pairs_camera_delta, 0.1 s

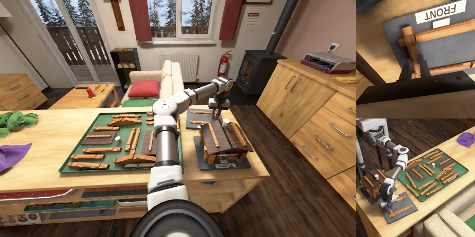R 235 -11 753, -1 75 67, -99 -7 7, 19. Base. Camera 529, 0 -74 -67

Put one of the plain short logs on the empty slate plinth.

rotation rx=+0.0 ry=+0.0 rz=-0.1 grip=+14 | base forward=+0 left=+0 turn_left=+0.0
